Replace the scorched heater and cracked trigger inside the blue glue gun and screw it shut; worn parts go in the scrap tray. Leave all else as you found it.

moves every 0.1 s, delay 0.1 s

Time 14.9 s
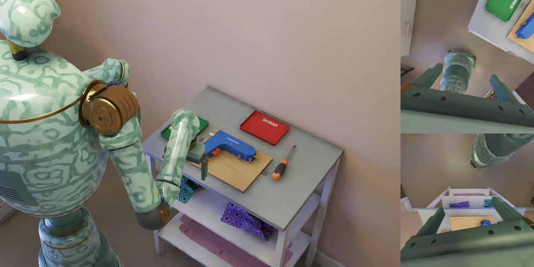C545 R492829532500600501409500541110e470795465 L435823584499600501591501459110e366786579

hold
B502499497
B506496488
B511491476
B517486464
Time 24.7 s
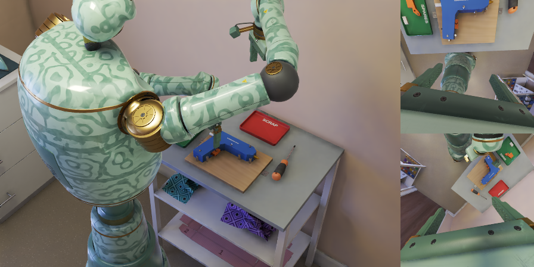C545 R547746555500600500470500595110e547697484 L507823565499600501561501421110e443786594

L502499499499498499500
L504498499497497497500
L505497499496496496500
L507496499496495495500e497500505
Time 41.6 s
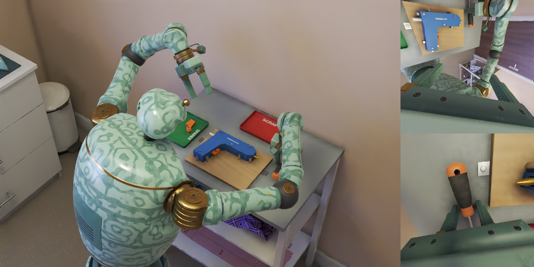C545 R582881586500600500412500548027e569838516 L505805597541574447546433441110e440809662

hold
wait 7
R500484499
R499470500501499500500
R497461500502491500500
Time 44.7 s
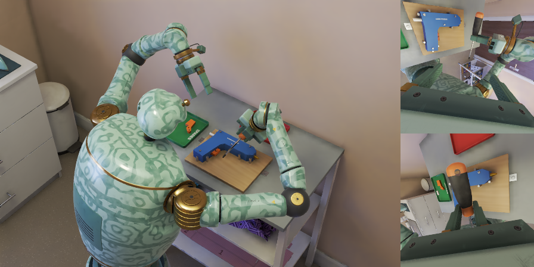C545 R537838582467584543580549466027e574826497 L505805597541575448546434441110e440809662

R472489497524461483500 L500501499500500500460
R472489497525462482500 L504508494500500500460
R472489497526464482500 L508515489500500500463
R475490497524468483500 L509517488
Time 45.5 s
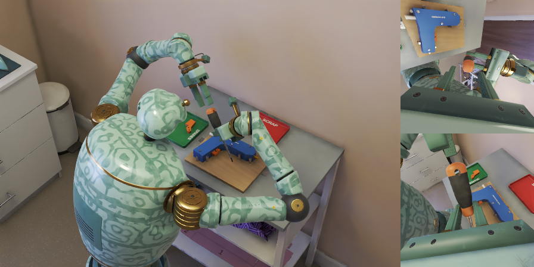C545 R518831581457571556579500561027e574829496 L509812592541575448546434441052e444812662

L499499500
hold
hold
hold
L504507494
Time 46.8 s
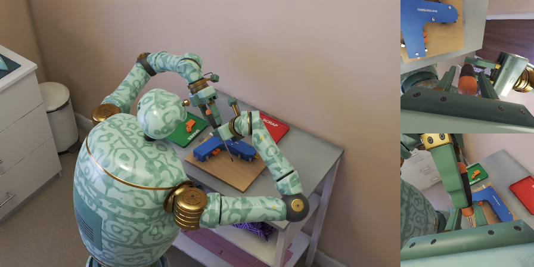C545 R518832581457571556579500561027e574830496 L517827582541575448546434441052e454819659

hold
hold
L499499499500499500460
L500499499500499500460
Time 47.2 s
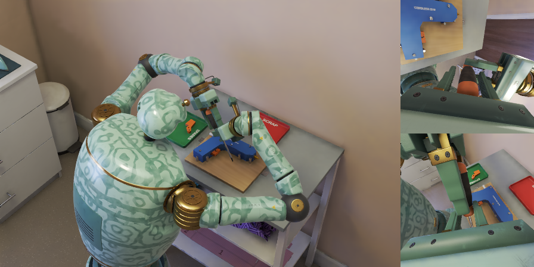C545 R518831581457571556579500562027e574830496 L518828581541575448546434441051e454819659

L500499500500500500462
hold
hold
hold
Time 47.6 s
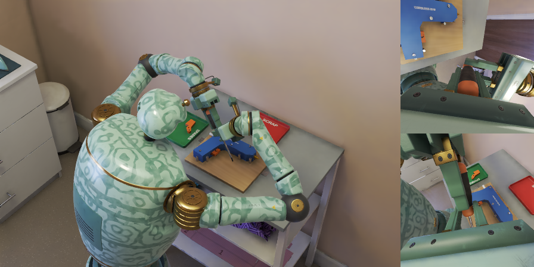C545 R518831581457571556579500561027e574830496 L518828581541575448546434441029e454819659

R499499499501500500530
hold
hold
L499499499
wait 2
R503495496500499501500
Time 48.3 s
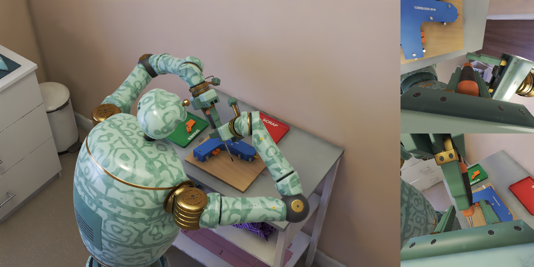C545 R518831581457570556579500561057e574830496 L518828581541575448546434441029e454819659

R509485489502497502500
R519480483503496503500
R531481481504495504500
R540489485505494505500 L501498498502499502500
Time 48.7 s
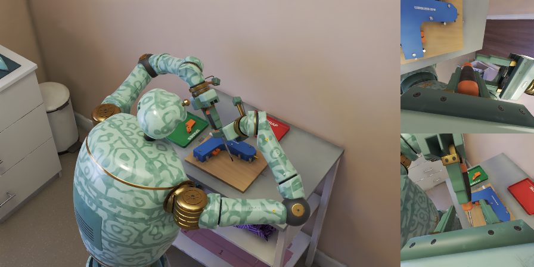C545 R524826576452567556576500565057e574830488 L518828581541575448546434441029e454819659

R546499492505494506500 L504495496505498505500
R548508497505494506500 L511493499508497509500
R548513500505495505500 L518493507511497511500
R546517502505495505500 L526496516513497512500
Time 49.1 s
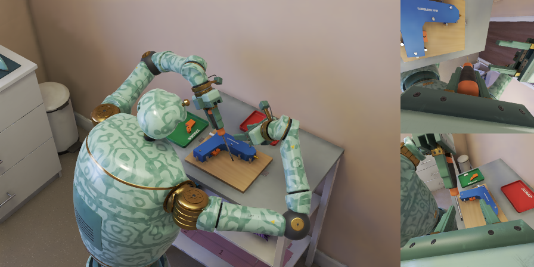C545 R543826573442558556570502571057e572835481 L521826581535583455554444437029e461810654

R543522502505495505500 L534500525514497513500
R538529503505495505500 L539503531514496513500
R531536504505495505500 L541506533515496513500
R522538505505495504500 L538509530515496512500
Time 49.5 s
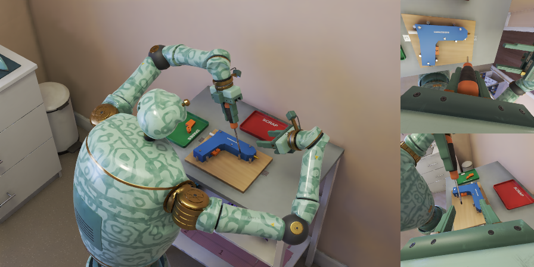C545 R561836574433549556565501576057e572840483 L536827591519595474566469431029e470797642

R514536505505496504500 L535511524515497511500
R509531504504497503500 L527510515514497510500
R505524503502498502500 L518509504512496508500
R503516502501499501500 L510506498508497505500
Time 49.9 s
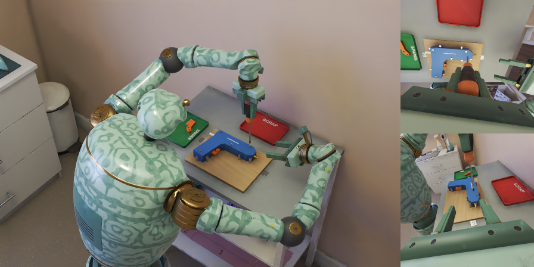C545 R567851576427541555560500580057e571846485 L549831600503600495572494431029e481791625

L504503498504499502500
hold
hold
hold
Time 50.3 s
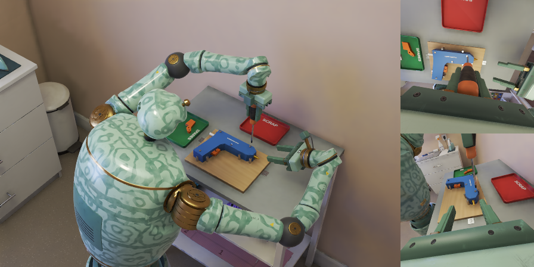C545 R568854576427541554559500580057e571847486 L551833600500600500573500432029e483791622

L497506499
L495511499500499500500
L496514500
L498512500500496500500
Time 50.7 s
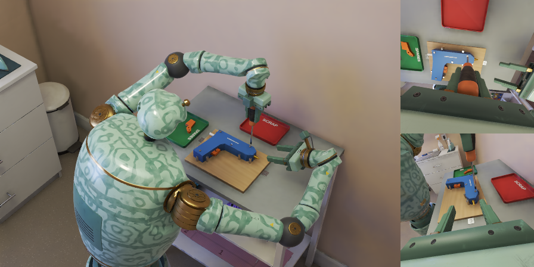C545 R568853576427541554560500580057e571847486 L550836599500600500574500433029e482793625

L500507499500477500500
L500505499500455501500
L501505499500443501500
L501505499500441501500e505509500
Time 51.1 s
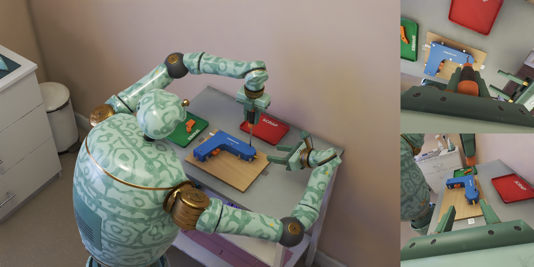C545 R567853576427541554560500580057e571847486 L550837599500600500595500469029e483794625

L502505499500441501500e505510500
L502505500500440501500e504511501
L501505500500440500500
L501505501500440500500
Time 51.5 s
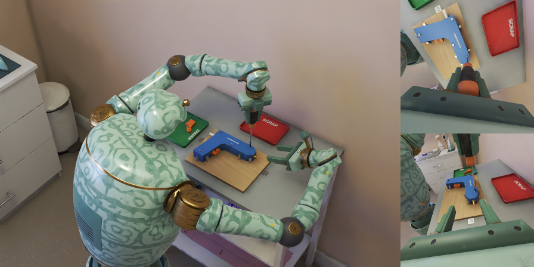C545 R567853576427541554560500580057e570846486 L550837599500600500586500551029e484797625

L502505501500440500500
L502505502500441501500
L501505502501441500500
L501504502501440500500
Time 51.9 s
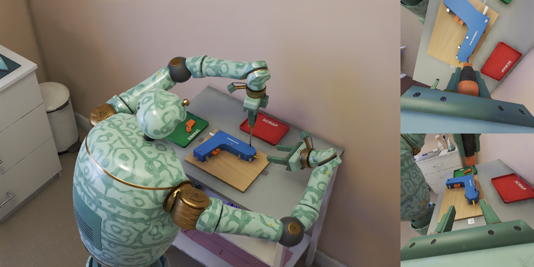C545 R567853576427541554560500580057e570847486 L551837599500600500518501598029e485799625

L501504502501440501500e504512501
L501504502501440501500
L500504502501440500500
L499504502501441500500
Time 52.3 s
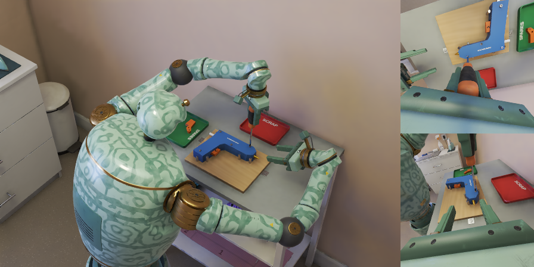C545 R568853576427541554560500580057e571847486 L551837600499600500437500578029e486802625

L499504502501441500500
L499504502501440501500
L499504502501440501500
L498504501501440501500e499503502
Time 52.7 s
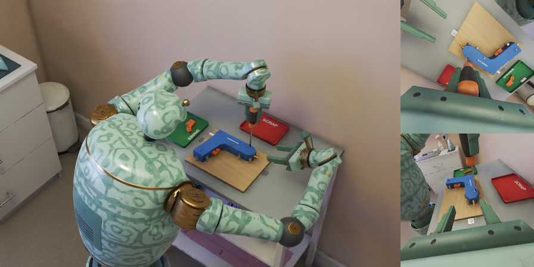C545 R567853576427541554560500580057e571847486 L551837600500600500400500504029e487805626

L498504501501441501500e499501502
L498504500501441501500e499502502
L498504500501440501500e499502502
L498504500501440501500e500503501
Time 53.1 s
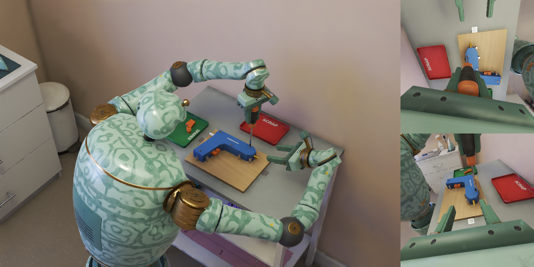C545 R567853576427541554560500580057e571847486 L550837600500600500431500428029e486804627

L499504500500440501500
L499504499500444501500
L499504500500464501500
L499504500500486501500
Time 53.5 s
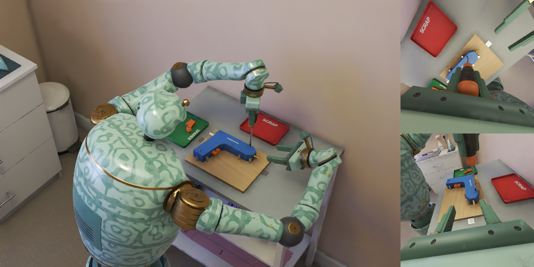C545 R567853576427541554560500580057e570847486 L550837600500600500504500400029e487806627

hold
hold
L500499500
L500495500500504501500
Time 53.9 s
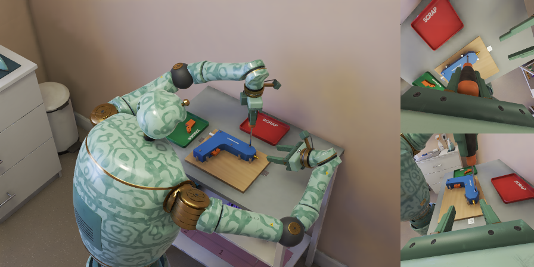C545 R567853576427541554560500580057e570847486 L550837600500600500509500400029e487806627

L500494500501524500500
L499495500501546499500
L500498500500557500500
L501499501500559500500
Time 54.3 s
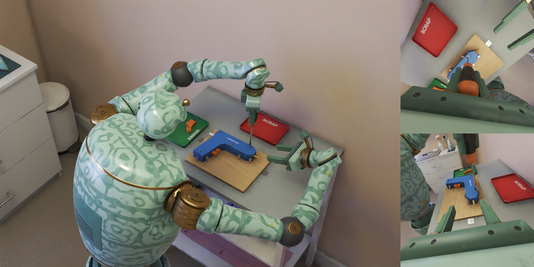C545 R567853576427541554560500580057e571846486 L550836600500600501466501406029e486802626

L501499500500559500500
L500499500500560499500
L500499500499560500500
L501499500500559500500
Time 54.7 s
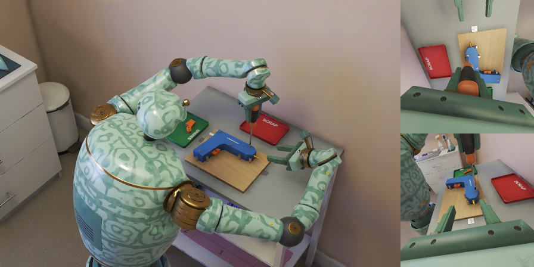C545 R568853576427541554560500580057e571846486 L550836600500600501406500465029e485799625

L501499499500559499500e501497498
L501499498500560499500
L500499499500560500500
L500499498500560500500
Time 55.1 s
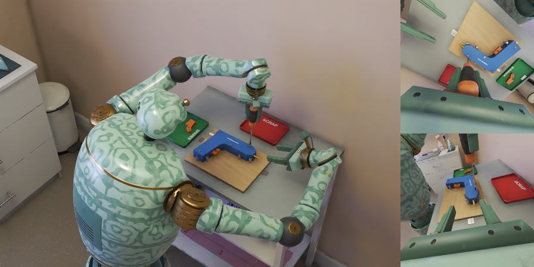C545 R568853576427541554560500580057e570846486 L551836600500600501412500548029e485797624

L500499498499560500500
L500500498499560499500
L499499498500560499500
L498499498500560500500
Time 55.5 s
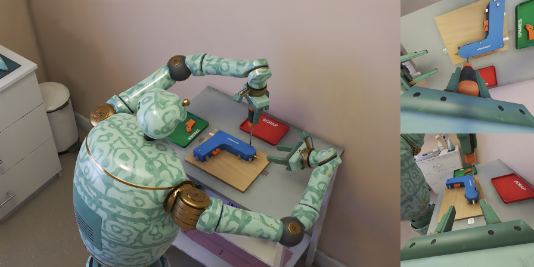C545 R568853576427541554560500580057e570846486 L551836600500600500480500598029e484794624

L498499498500560500500
L499499499499559500500
L498499500499559500500
L498499499500560499500
